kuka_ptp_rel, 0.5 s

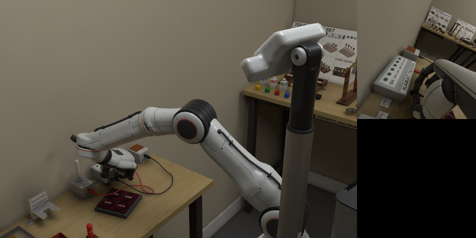R joints -22 42 77 -66 82 108, 741 116 24, 22 1 -98, 6 -100 0, 0, tips 24 53 155, 30 78 157, 9 64 89, -15 61 79, -32 60 72. Torso joints 474. Camera -498 836 1006, 68 -57 -46, -65 -76 -3

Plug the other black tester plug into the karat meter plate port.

PTP_REL {A1 0.23, A2 3.04, A3 -5.17, A4 -0.37, A5 3.64, A6 -1.85}
GRIP(0.5)
SET_thumb({thumb_x 1.1, thumb_y 0.2, thumb_z 0.0})
SET_index({index_x 0.5, index_y -0.9, index_z -0.6})
